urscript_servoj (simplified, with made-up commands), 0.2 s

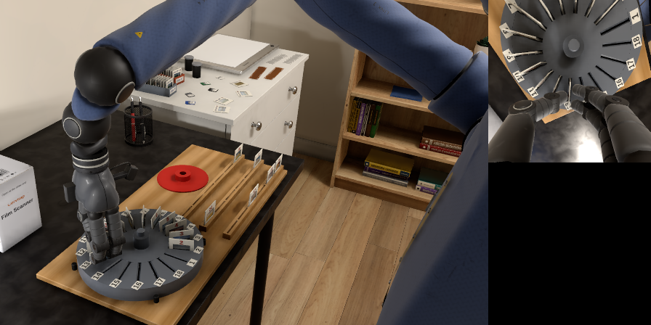R joints 118 -6 -112 92 -63 28 29, 667 264 72, -2 1 -100, -94 33 2, 6, tips 0 -15 177, 15 14 178, -15 14 178. Torso joints 459. Camera 64 755 700, 45 -74 -50, -83 -55 7
servoj([2.0600, -0.1032, -1.9570, 1.6087, -1.0983, 0.4827, 0.5030])
rq_move(244)
set_thumb([0.000, -0.015, 0.177])
set_index([0.015, 0.014, 0.178])
set_middle([-0.015, 0.014, 0.178])
set_torso([0.459])

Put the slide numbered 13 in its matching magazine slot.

rq_move(238)
set_thumb([0.000, -0.017, 0.177])
set_index([0.015, 0.016, 0.178])
set_middle([-0.015, 0.016, 0.178])
